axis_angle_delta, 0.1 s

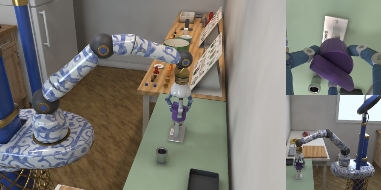R 607 146 125, 1 0 -100, 90 -43 1, 55, tips 0 -34 146, 30 18 146, -33 17 146. Camera 581 -925 808, -11 86 -49, 99 14 2

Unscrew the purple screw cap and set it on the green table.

position: 0.2 -0.1 0.1; rotation: -0.02 0.00 1.00 28.5; gripper: 4.0; thumb: 0.0 2.9 -1.3; index: -3.7 -2.2 -2.2; middle: 4.0 -2.0 -2.2
